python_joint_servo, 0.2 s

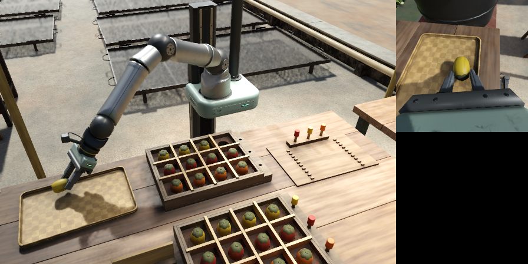R joints 62 58 7 65 -51 22 58, 432 -713 47, 17 -67 -72, -97 -25 0, 36. Torso joints 467. Base. Camera 1298 -570 802, -75 29 -59, 36 93 -1
arm.servo_j([1.074, 1.008, 0.124, 1.132, -0.890, 0.379, 1.008])
arm.gripper.move(0.036)
torso.move(0.467)
base.move(0.000, 0.000, 0.000)

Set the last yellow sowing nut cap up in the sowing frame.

arm.servo_j([1.152, 0.961, 0.288, 1.082, -0.778, 0.570, 0.822])
arm.gripper.move(0.030)
